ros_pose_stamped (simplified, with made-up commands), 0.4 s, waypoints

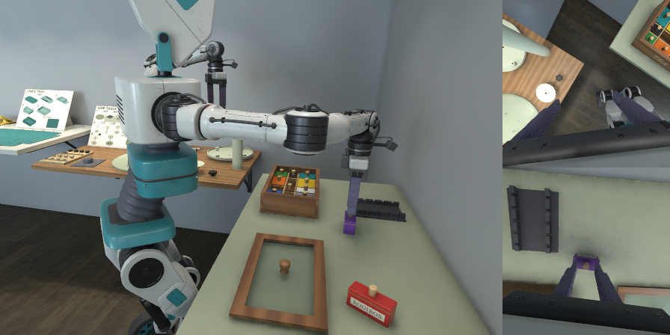R 514 -381 76, 0 0 -100, -69 -72 0, 42. L 359 320 276, 0 0 -100, 0 -100 0, 128. Camera -147 -982 480, 44 84 -32, 89 -46 2
right_pose: {position: {x: 0.5141, y: -0.3815, z: 0.0764}, orientation: {x: 0.927, y: -0.375, z: -0.001, w: 0.001}}
right_gripper: {position: 0.0419}
left_pose: {position: {x: 0.3594, y: 0.3198, z: 0.2758}, orientation: {x: 1.000, y: 0.001, z: 0.000, w: 0.000}}
left_gripper: {position: 0.1280}

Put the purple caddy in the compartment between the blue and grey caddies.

right_pose: {position: {x: 0.5145, y: -0.3808, z: 0.0577}, orientation: {x: 0.927, y: -0.375, z: 0.000, w: 0.000}}
left_pose: {position: {x: 0.3594, y: 0.3202, z: 0.2758}, orientation: {x: 1.000, y: 0.001, z: 0.000, w: 0.000}}
